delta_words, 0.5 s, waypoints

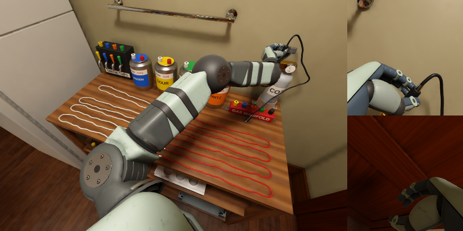R 585 294 -210, -1 100 0, 85 0 -52, 26, tips 13 20 104, 20 58 105, 5 59 105, -8 34 56. L 446 277 583, 92 -4 40, 40 2 -92, 10, tips 13 -25 105, 20 -48 105, 5 -48 105, -9 -36 47. Base. Head 52 50. Camera 582, 0 77 64, 100 0 0

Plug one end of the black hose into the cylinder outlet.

R right 0 open 1t500500500i500500500m500500500r500500500 L right 1 down 4 close 10t503474490i497512495m499512494r500500500 B500500500
